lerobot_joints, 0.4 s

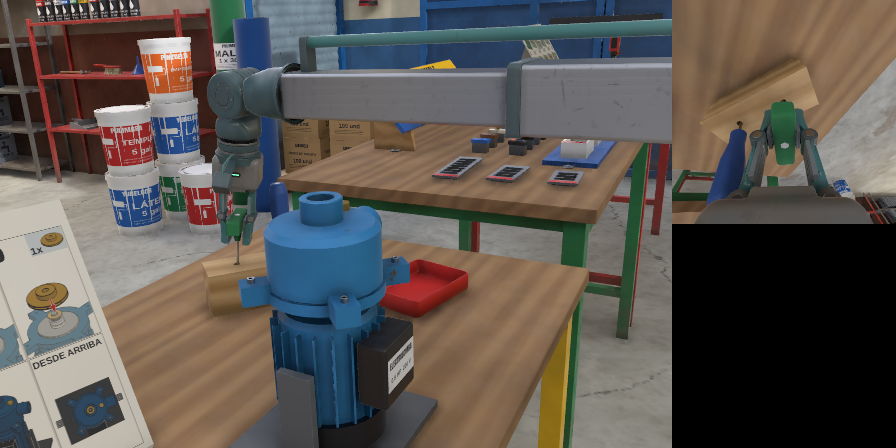R joints 3 89 293 296 -1 -80 60, 1134 -64 125, 16 -2 -99, 88 46 13, 21. Torso joints 613. Base. Camera 490 680 451, 50 -81 -31, -86 -51 -5
{"j1.pos": 3.2, "j2.pos": 89.3, "j3.pos": 293.2, "j4.pos": 295.6, "j5.pos": -0.7, "j6.pos": -79.9, "j7.pos": 59.8, "grip.pos": 22, "t1.pos": 612.7, "forward.pos": 0.0, "left.pos": 0.0, "turn_left.pos": 0.0}

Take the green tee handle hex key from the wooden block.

{"j1.pos": 4.0, "j2.pos": 90.7, "j3.pos": 294.2, "j4.pos": 296.6, "j5.pos": 2.6, "j6.pos": -83.1, "j7.pos": 59.1, "grip.pos": 21, "t1.pos": 612.7, "forward.pos": 0.0, "left.pos": 0.1, "turn_left.pos": 0.0}
